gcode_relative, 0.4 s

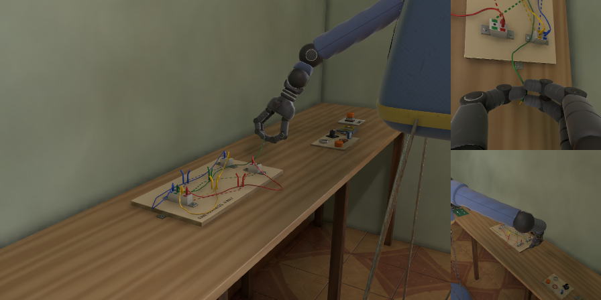R 744 -496 91, 34 35 -87, 94 -10 33, 0, tips 0 -12 158, 15 5 159, -15 8 160. Base. Camera -65 1033 604, 52 -80 -31, -84 -54 0

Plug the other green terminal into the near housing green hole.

G91 G1 X-33.0 Y36.8 Z25.1 A20.0 B-12.2 C-13.0 S0.0
